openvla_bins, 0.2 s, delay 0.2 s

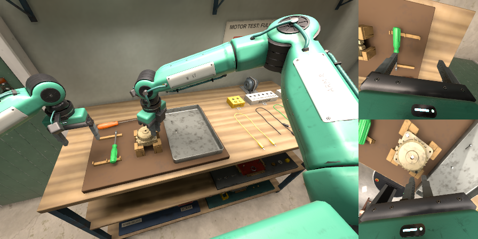R -95 46 592, 0 73 68, 49 -59 64, 17. L -359 72 540, 0 73 68, -97 18 -19, 98. Base. Camera 582, 0 -73 -68

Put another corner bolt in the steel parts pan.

128 129 128 128 128 128 39 128 128 128 128 128 128 227 128 128 128
